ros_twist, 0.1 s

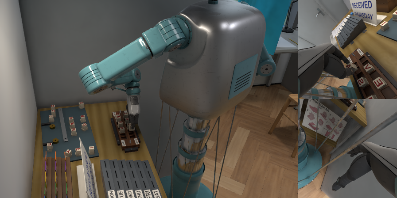R 161 -151 -5, -11 -10 -99, 76 63 -15, 96, tips 15 -12 123, 21 106 124, 4 106 125. L 172 267 76, 0 0 -100, 88 -48 0, 5, tips 16 -32 124, 16 -59 125, 6 -45 63. Base. Camera -578 987 869, 57 -63 -53, -71 -70 7

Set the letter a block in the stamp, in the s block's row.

right_twist: {linear: {x: 0.000, y: 0.000, z: 0.000}, angular: {x: 0.00, y: 0.00, z: 0.00}}
right_gripper: {position: 0.096}
right_thumb: {thumb_x: 0.000, thumb_y: 0.000, thumb_z: 0.000}
right_index: {index_x: 0.000, index_y: 0.000, index_z: 0.000}
right_middle: {middle_x: 0.000, middle_y: 0.000, middle_z: 0.000}
left_twist: {linear: {x: 0.000, y: 0.000, z: 0.000}, angular: {x: 0.00, y: 0.00, z: 0.00}}
left_gripper: {position: 0.000}
left_thumb: {thumb_x: 0.000, thumb_y: 0.000, thumb_z: 0.000}
left_index: {index_x: 0.000, index_y: 0.000, index_z: 0.000}
left_middle: {middle_x: 0.000, middle_y: 0.000, middle_z: 0.000}
cmd_vel: {linear: {x: 0.000, y: 0.000}, angular: {z: 0.00}}
